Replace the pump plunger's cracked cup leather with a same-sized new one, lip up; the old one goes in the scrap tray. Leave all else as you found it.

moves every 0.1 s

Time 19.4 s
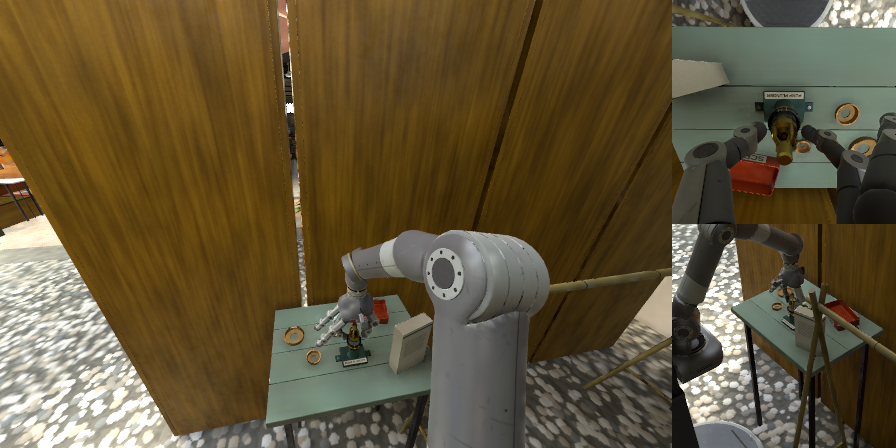C524 R510664387500600500400500498046t500464676i530623659m500534678r470624658e537542307

R500499500500550500500i500502498
R500499500500551500500r500503497
R500500499500551500500
R500500499500550500500
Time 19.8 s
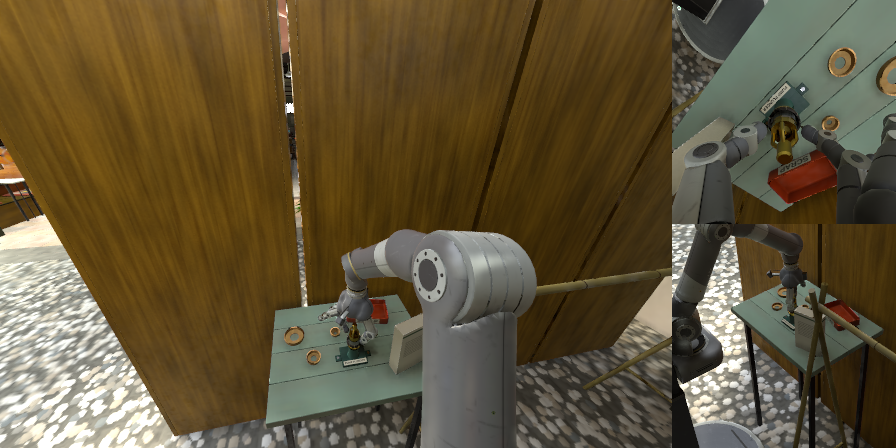C524 R510664387500600500429500570046t500464676i530624657m500534678r470622660e532542306

R500500500500550500500
R500500500500551500500
R500500500500551500500e496500499
R500500500500551500500
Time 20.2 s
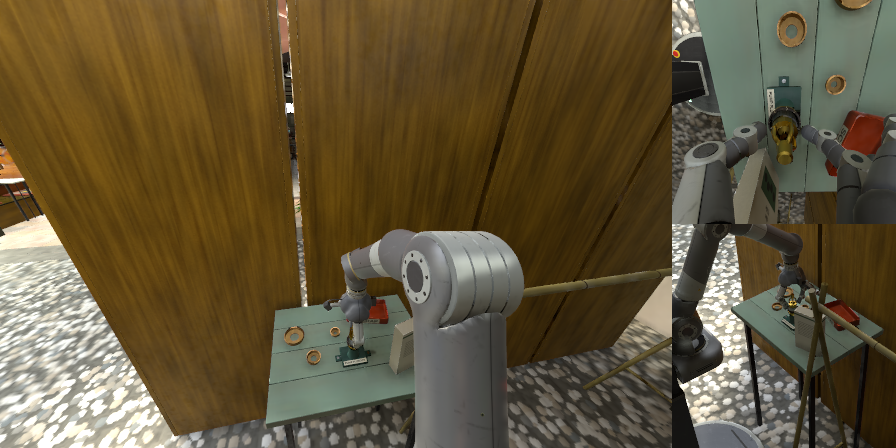C524 R510664387500600500500500600046t500464676i530625657m500534678r470622659e529541305

R501500500500551500500
R499500500500550500500
R499500500500550500500
R500500500500551500500
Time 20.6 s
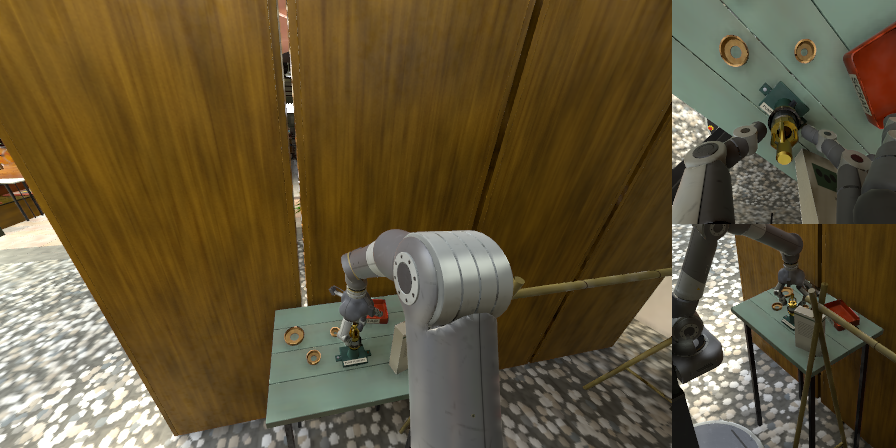C524 R511664387500600500571500570046t500464676i530625657m500534678r470622659e526541305

R500500500500548500500
R500500500500528500500
R500499500501509500500
hold
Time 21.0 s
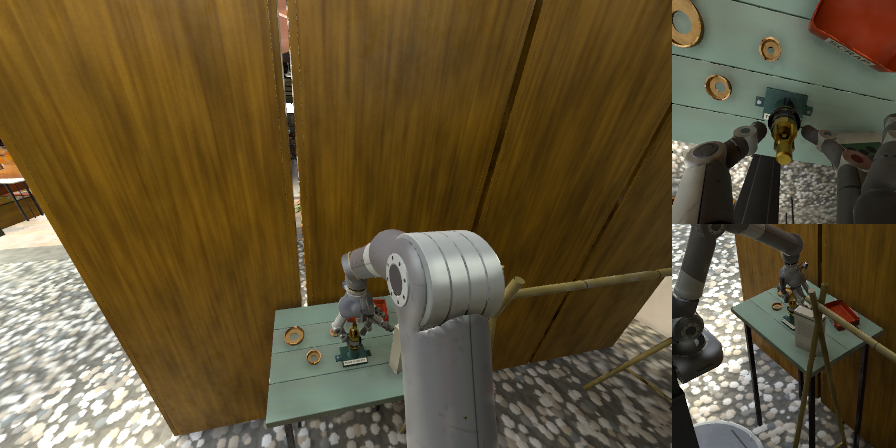C524 R510664387500600500595500531046t500464676i530625657m500534678r470622659e524541304

R501500500500499500500
hold
hold
hold
hold
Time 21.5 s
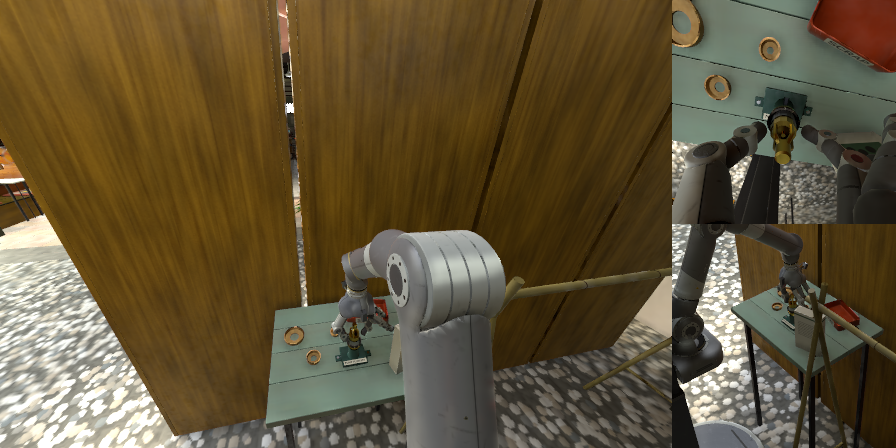C524 R511664387500600500595500531046t500464676i530625657m500534678r470622659e524541304

hold
R499501500
hold
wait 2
R501500499500499500500t500509500m500492500r500502498
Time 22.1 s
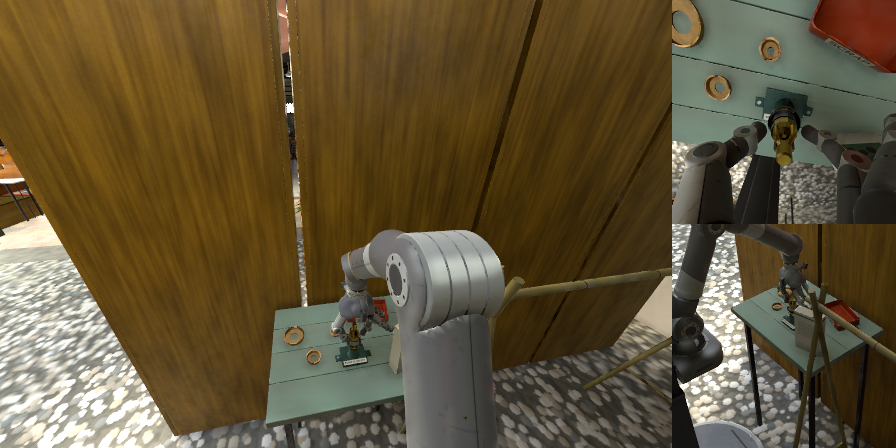C524 R510664387500600500595500532046t500464676i530625657m500534678r470622659e523541305

R501500500500498500500t500512500m500488500
R501500500500500500500t500512500m500488500
R500500500500498500500t500508500m500488500r500503497
R500500500500480500500t500505498i500498502m500493497r500502498
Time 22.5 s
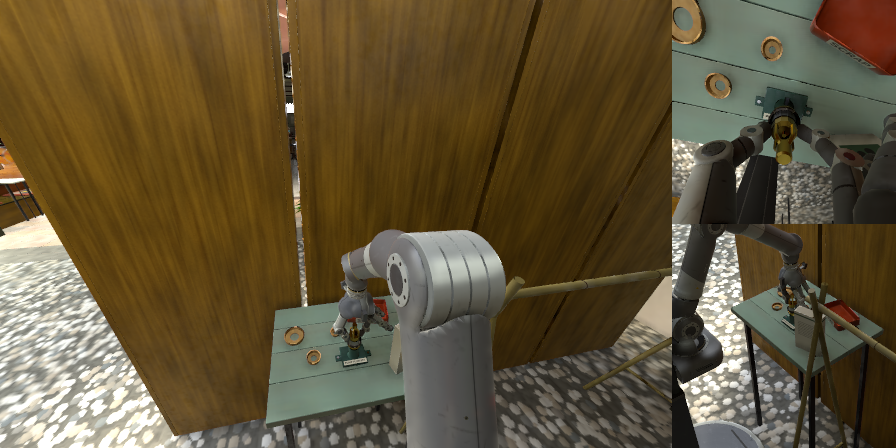C524 R511664387500600500592500538030t500472677i530625657m500526680r470621660e524541305

R501501500500460500500t500510496i500493506m500485494r500499501
R500501500500452500500t500514494m500479491r500495504
R500500500500451500500i500492506r500492506
R500499500500451500500t500516495i500492506m500477492r500492506
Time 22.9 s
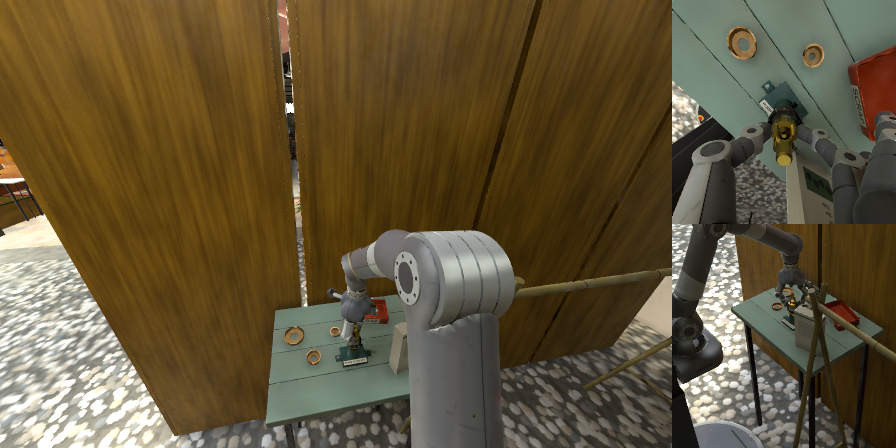C524 R511664387500600500543500590029t500473676i530617663m500525678r470615665e526541305

R500499500500450500500i500492506r500492506
R500499500500450500500i500492505r500492505
R500499500500451500500i500492505r500495503
R500500500500451500500i500492505m500477491
